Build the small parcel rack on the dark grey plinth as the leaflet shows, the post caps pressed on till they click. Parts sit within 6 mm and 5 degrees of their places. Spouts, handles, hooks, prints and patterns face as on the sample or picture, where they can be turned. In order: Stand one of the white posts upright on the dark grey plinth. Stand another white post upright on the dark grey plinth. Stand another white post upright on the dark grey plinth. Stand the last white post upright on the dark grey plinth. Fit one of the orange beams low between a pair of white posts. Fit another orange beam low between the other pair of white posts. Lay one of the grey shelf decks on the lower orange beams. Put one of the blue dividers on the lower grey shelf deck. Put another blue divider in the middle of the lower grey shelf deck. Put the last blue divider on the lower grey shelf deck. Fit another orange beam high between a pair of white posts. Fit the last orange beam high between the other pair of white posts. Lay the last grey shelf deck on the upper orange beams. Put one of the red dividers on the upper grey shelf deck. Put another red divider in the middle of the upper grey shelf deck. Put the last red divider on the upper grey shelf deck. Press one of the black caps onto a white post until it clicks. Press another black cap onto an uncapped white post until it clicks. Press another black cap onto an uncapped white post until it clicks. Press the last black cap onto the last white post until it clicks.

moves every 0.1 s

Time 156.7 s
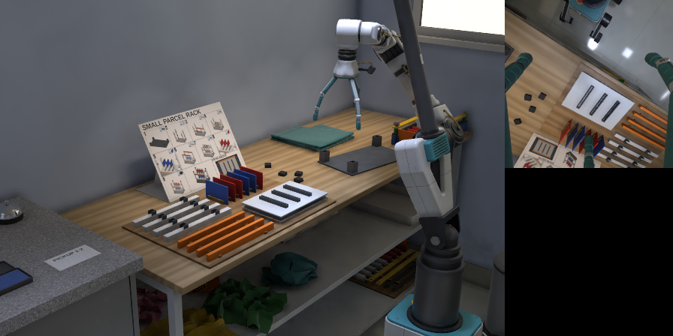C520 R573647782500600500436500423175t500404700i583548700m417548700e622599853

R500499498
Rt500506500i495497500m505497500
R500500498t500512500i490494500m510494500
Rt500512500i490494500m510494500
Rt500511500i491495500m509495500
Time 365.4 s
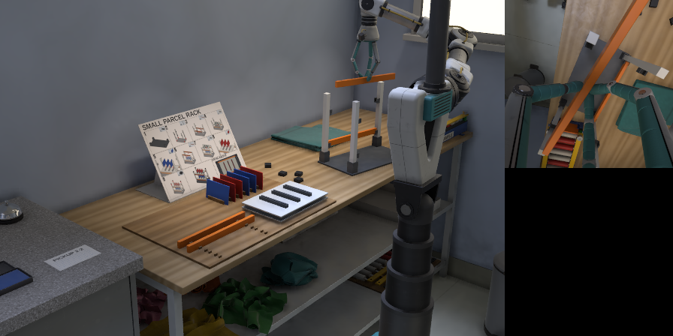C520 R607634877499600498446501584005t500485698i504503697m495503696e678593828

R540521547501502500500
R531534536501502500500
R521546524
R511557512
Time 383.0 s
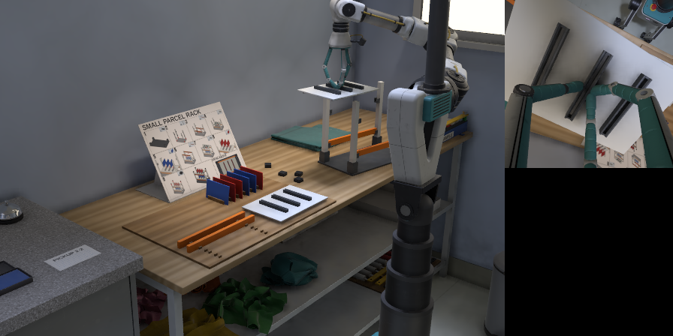C520 R575635849500600500426499433007t500485698i504506696m496506696e662590832

R540485553501503499500e517503497
R540487553e515503497
R541490553501502500500e513504498
R541493552501502500500e510505499
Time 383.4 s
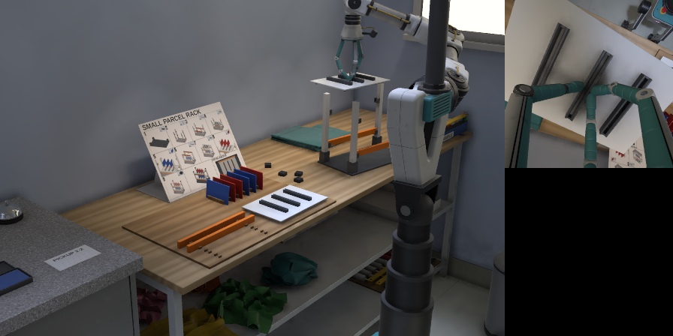C520 R591631870500600500424500435007t500485698i504506696m496506696e667591831

R541497553501503499500e507506499
R541501553501503499500e503504500
R540509552
R539517549501502500500
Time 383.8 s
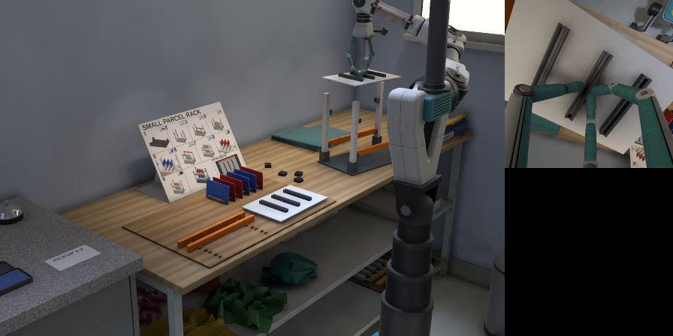C520 R604633888500600499422500437007t500485698i504506696m496506696e669593831

R533529541501502500500
R525540531
R515549518501501499500
R507553507
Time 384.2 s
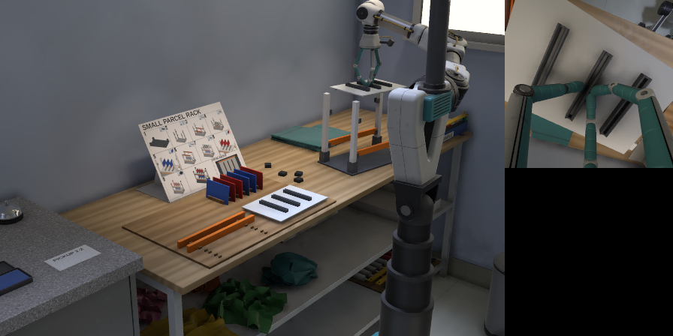C520 R613647899500600499421500439007t500485698i504506696m496506696e671598831

R502546501e508513499
R500534498
R500518497
R500507497
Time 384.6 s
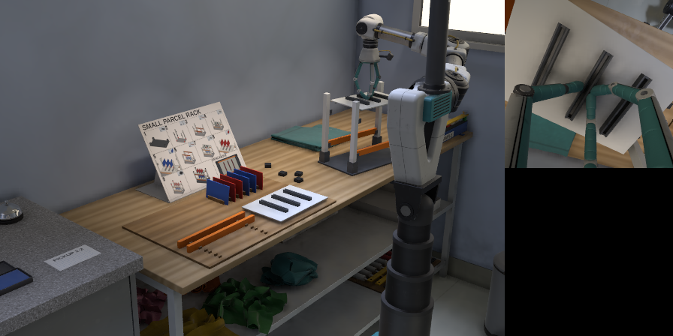C520 R613659899501600500421501439007t500485698i504506696m496506696e674601831

hold
hold
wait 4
R500497497
hold
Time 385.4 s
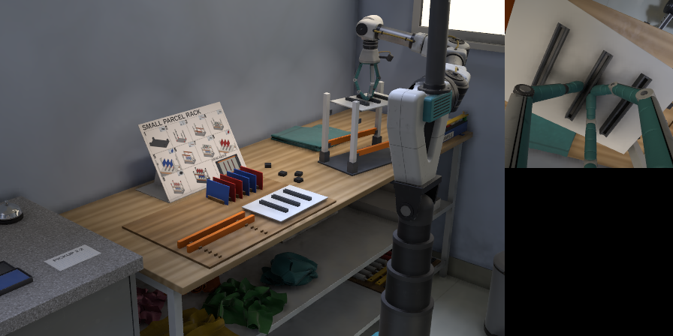C520 R613660899501600500421501439007t500485698i504506696m496506696e674602831

hold
hold
R500504498500500499500
R500513498
R500528498499500498500
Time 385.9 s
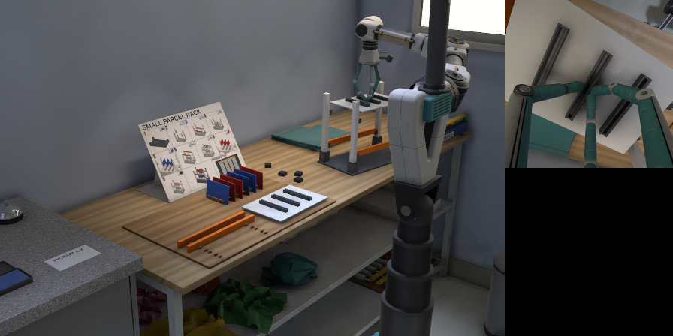C520 R613661899501600500421501439007t500485698i504506696m496506696e674602831

R500540498
R501549498499500498500
R501553498498500499500
R501553498498500499500
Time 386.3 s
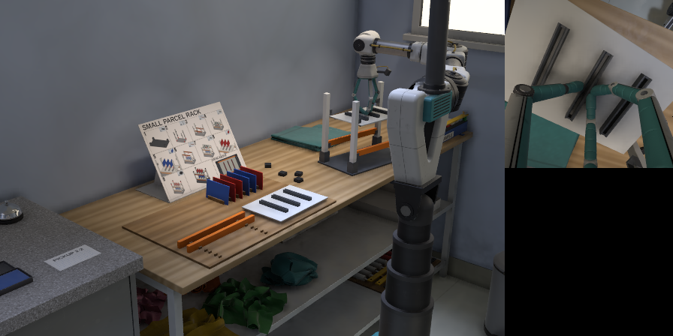C520 R613677899504600498421502439007t500485698i504506696m496506696e674606832

R500550498498500499500e490511504
R500540497e492507503
R499529497499500499500
R500518498499500499500
